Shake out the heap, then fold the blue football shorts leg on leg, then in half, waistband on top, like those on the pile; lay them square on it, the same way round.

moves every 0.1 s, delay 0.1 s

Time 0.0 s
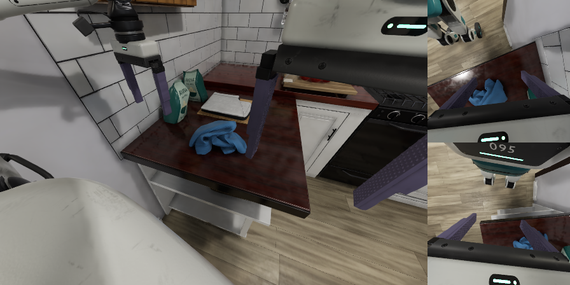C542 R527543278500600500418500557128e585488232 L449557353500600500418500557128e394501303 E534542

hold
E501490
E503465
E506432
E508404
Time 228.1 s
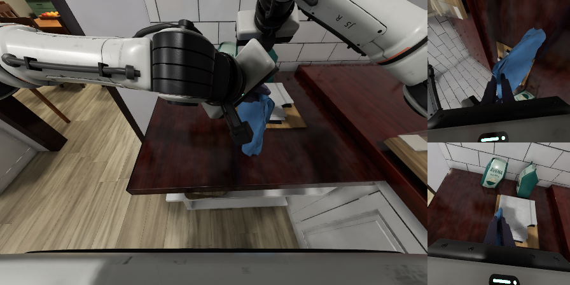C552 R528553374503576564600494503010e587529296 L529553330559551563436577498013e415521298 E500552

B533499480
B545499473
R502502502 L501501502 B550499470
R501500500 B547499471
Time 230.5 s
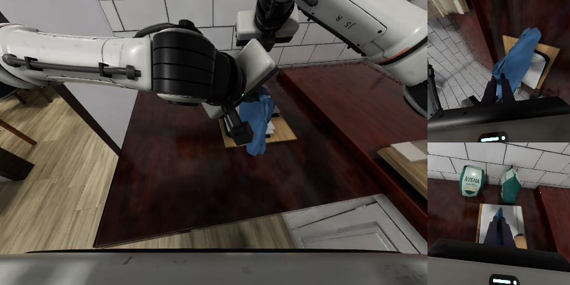C552 R528553374502577564600494503009e587529296 L529553330559551563436577498013e415521298 E500552

hold
hold
hold
hold
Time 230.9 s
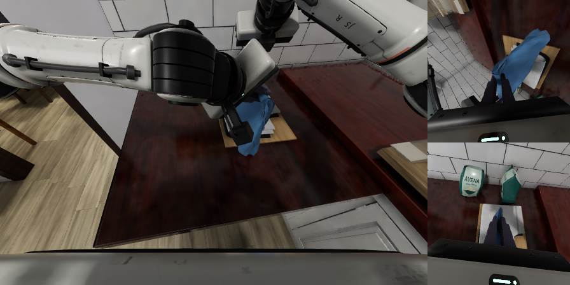C552 R528553374502577564600494503009e587529296 L529553330559551563436577498013e415521298 E500552

hold
hold
hold
hold
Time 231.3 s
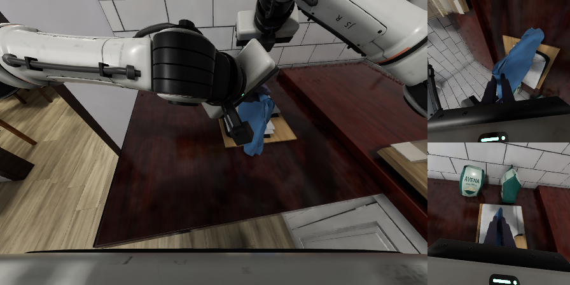C552 R528553374502577564600494503009e587529296 L529553330559551563436577498013e415521298 E500552

hold
hold
hold
hold
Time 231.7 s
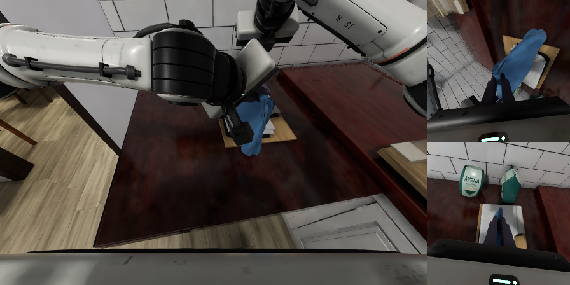C552 R528553374502577564600494503009e587529296 L529553330559551563436577498013e415521298 E500552

hold
hold
hold
hold
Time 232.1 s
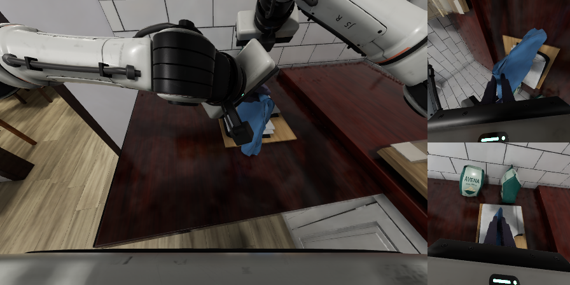C552 R528553374502577564600494503009e587529296 L529553330559551563436577498013e415521298 E500552

hold
hold
hold
hold
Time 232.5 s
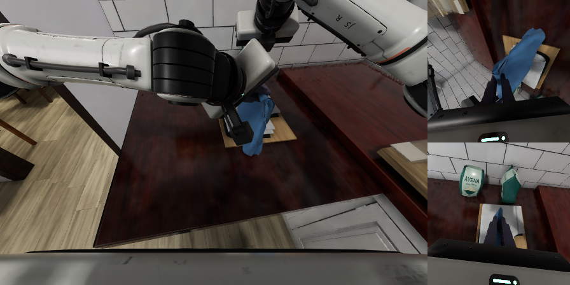C552 R528553374502577564600494503009e587529296 L529553330559551563436577498013e415521298 E500552

hold
hold
hold
hold
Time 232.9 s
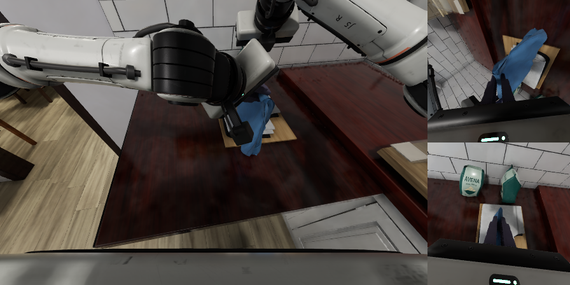C552 R528553374502577564600494503009e587529296 L529553330559551563436577498013e415521298 E500552

hold
hold
hold
hold
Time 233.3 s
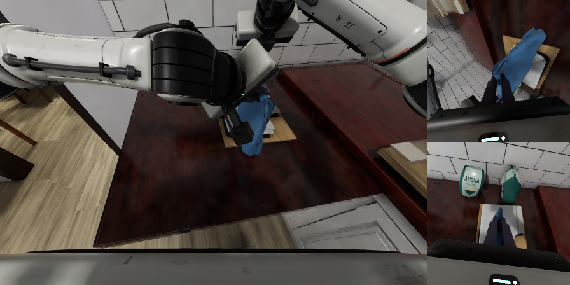C552 R528553374502577564600494503009e587529296 L529553330559551563436577498013e415521298 E500552

hold
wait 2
R502500502 L502500502
R504500504 L505500504500500499500
R508500509501499500500 L509500508500499498500
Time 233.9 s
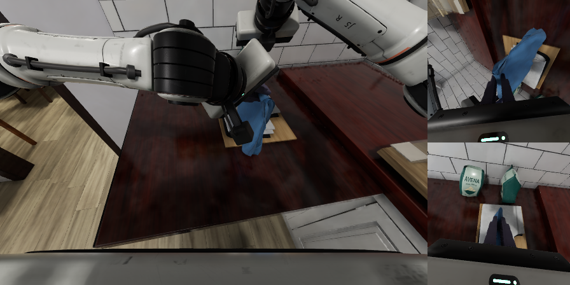C552 R529553375502577564600494503009e587529296 L530553330559551563436577498013e416521298 E500552

R512499513501499501500 L512499512
R516499517502499501500 L516499517501499498500
R519500520502498501500 L520499520501498497500
R522500524502498501500 L523500523501498496500e521506505
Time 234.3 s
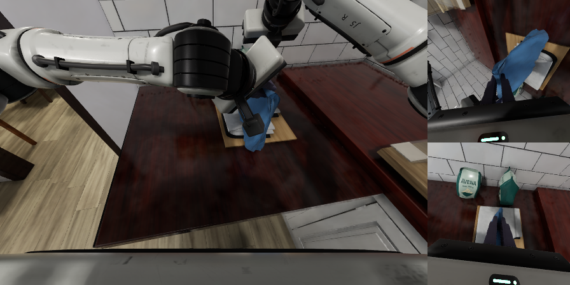C552 R534553381501576566600495505009e590530294 L536553337559549564438578497013e423524300 E500552

R524499526502498502500 L526499525501498495500e523504504
R525499528503498502500 L528499527501498495500
R527499529503498501500 L529499529501498496500
R528499530503498501500 L529499529501498495500
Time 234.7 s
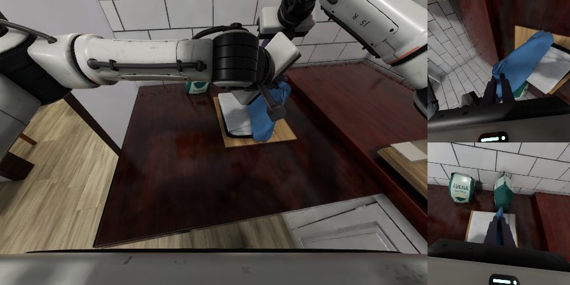C552 R545553393496574567600497508009e592531294 L548553348559545567443582496013e434526302 E500552

R527499529503498501500 L529499529501497495500
R526499528503498501500 L528498528501497495500e532505499
R524499527503498501500 L527498526501498496500
R521499524503498501500 L524498524501499496500
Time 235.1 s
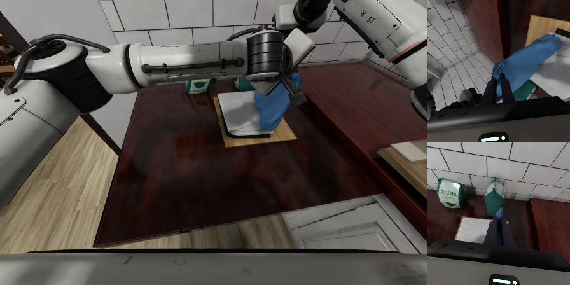C552 R557553405493572569599499512009e590531295 L560553361559541569448585494013e448529301 E500552

R519499522503498501500 L521499521501499496500
R516499518 L518499517501498497500
R513499514502499501500 L515498513501498497500
R509499510 L510498509501499498495
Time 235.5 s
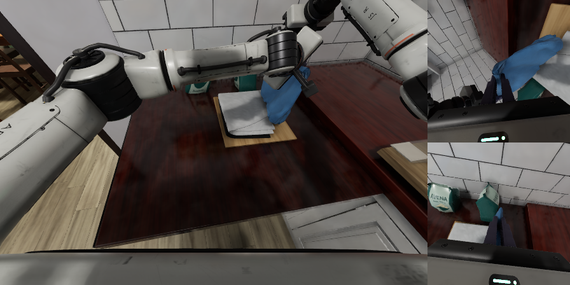C552 R565553414490570571599500514009e585529296 L569553370559538571452588493011e459532299 E500552

R506499506 L505499506500500499495
R502499503 L502499502500500499495
R500499501 L501498499500500499495
L501499499500500500495
